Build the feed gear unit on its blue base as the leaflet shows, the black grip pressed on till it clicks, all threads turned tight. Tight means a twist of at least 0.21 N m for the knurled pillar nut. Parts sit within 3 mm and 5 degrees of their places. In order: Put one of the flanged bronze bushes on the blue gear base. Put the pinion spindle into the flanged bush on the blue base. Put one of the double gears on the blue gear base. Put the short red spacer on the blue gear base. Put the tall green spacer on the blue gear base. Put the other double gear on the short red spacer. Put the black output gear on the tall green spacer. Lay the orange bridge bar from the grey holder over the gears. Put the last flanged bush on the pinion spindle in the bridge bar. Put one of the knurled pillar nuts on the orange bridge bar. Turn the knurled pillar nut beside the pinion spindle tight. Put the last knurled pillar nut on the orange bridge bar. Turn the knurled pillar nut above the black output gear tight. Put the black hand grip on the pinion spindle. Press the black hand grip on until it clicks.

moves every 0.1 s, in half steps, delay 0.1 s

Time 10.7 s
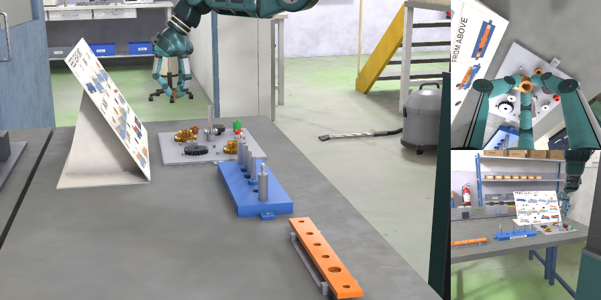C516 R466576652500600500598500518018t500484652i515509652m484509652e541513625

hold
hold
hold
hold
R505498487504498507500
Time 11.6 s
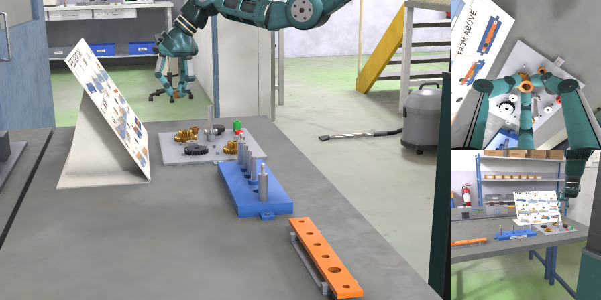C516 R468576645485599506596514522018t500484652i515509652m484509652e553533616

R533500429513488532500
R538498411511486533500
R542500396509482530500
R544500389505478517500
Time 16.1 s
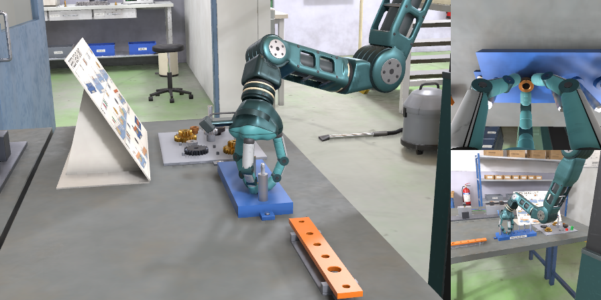C516 R512598529501600500536500593022t500481652i517510652m482510652e577553573

R500466500t500497500i502501500m498501500
R497444508i502501500m498501500
R496428520500504500500t500498500m499500500
R491426546497510506500
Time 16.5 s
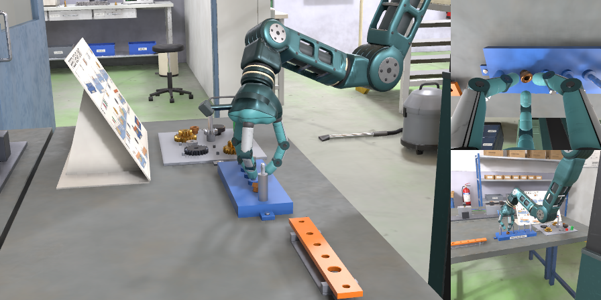C516 R512587531500600499538501593027t500479652i519511652m481511652e575552573

R485434579492516515500t500499500i501501501
R485450601488522528500
R483464611487524536500
R483474614489524538500
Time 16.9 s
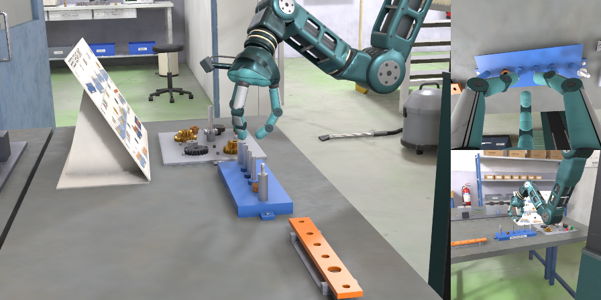C516 R508576551480598492549517585028t500478652i520511653m481511652e583556583

R481480612493526534500
R478484612498528524500
R476488612501528510500
R476492612503528503500
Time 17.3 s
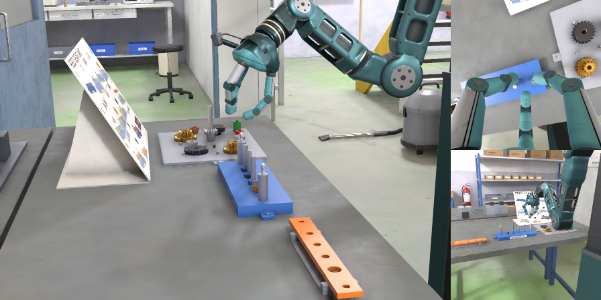C516 R503571576462592495561530573028t500478652i520511653m481511652e591559589

R474494614504526502500
R476496612504526502500
R477496614503526500500
R477500614503524497500
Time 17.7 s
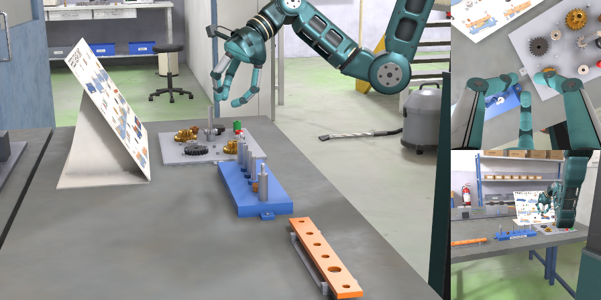C516 R497570601461592504574529560028t500478652i520511653m481511652e587558595

R477502611503524492500
R476506607502522487500
R476508601499518484500
R483510579498514486500
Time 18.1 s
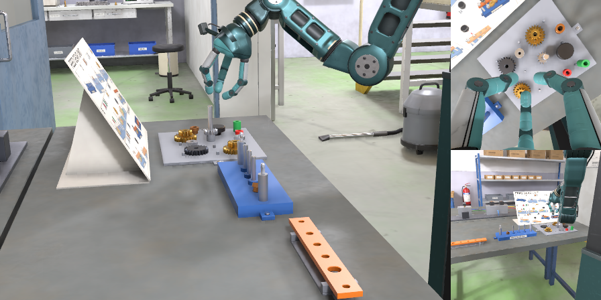C516 R493572625470595509585522548028t500478652i520511653m481511652e577553604

R489512551496510490500
R496508525
R498502507
hold
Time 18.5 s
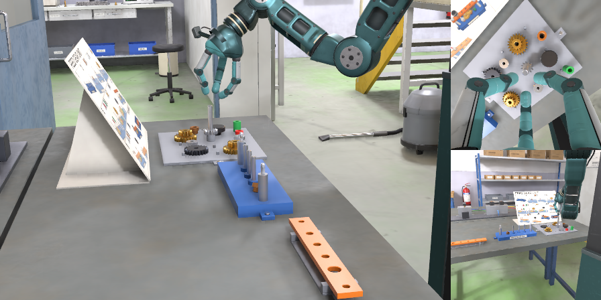C516 R491573633475596509588519543028t500478652i520511653m481511652e573551608

hold
R491514502495500486500i499499500
R484526506490500471500i498499499
R481536506489500467500t500504498i494496497m505497498
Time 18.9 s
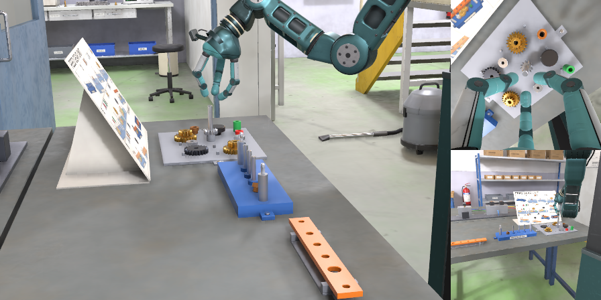C516 R490576633485599505590511543028t500478652i519511652m481511652e568547610

R484544506490500468500t500502500i498499500m501499500
R491538502492500480500t500501500i499499500m501499500
R499528501t500505498i494496497m506496497
R503522500t500499501i501500501m499501501
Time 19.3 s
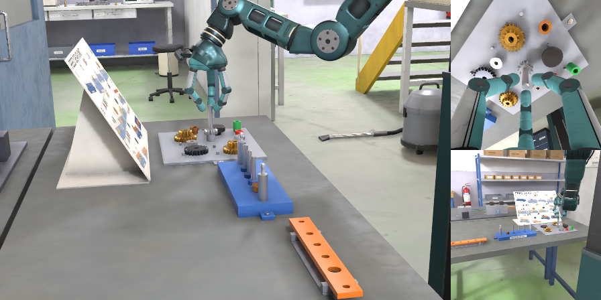C516 R488585634501600500590499543020t500481651i515509651m484509651e561542613

R503520500501500501500t500503499i496498498m504498498
Rt500498502i503502502m498501502
Rt500502499i498499499m502499499
Rt500506498i492496497m508496497
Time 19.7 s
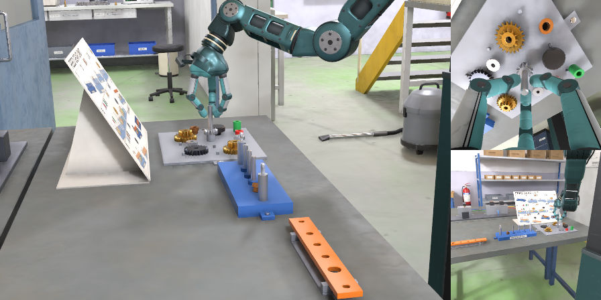C516 R488587634500600500590500543018t500481652i514508651m485509651e562542612

Rt500501500i499500500m501500500
R501500499i503502502m497502502
Rt500498501i502501502m498501502
Rt500505498i494497497m506497497
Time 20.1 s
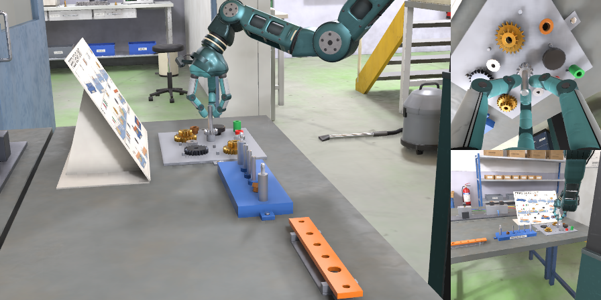C516 R488587634500600500590500543016t500483652i513508652m486508652e562543612

Rt500510496i487492493m513492493
Rt500502501i499499501m501499501
Rt500499501i501501501m498501501
R500500500t500503498i495497497m504497498
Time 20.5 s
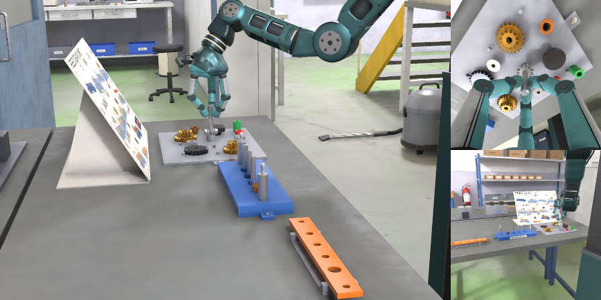C516 R488587634500600500590500543010t500485652i511506651m489507651e562543612

Rt500509495i488493493m512493493
Rt500510495i488493493m512493493
Ri488493493
hold
hold
